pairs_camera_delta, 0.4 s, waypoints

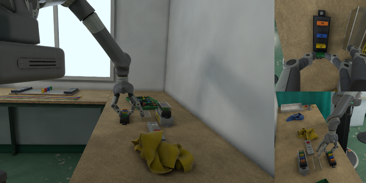R -70 119 975, 4 98 18, 100 -5 6, 21, tips 0 -23 174, 30 95 176, 0 22 177, -30 95 176. Base. Camera 338, 3 -99 -17

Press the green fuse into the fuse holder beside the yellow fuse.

position x=+0 y=+2 z=+0 rotation rx=-0.2 ry=-0.1 rz=+0.0 grip=+3 thumb thumb_x=+0 thumb_y=-3 thumb_z=+0 index index_x=+0 index_y=+0 index_z=+0 middle middle_x=+0 middle_y=+2 middle_z=+0 ring ring_x=+0 ring_y=+0 ring_z=+0 | base forward=+0 left=+0 turn_left=+0.0
